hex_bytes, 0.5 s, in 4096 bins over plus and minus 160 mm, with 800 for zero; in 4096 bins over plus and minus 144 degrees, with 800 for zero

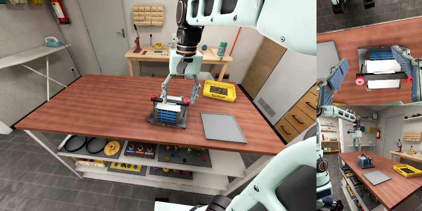R 86 289 382, 0 100 0, -100 0 1, 100. Base. Head 6 40. Camera 521, 0 64 77, 100 0 0

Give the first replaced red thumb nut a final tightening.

done
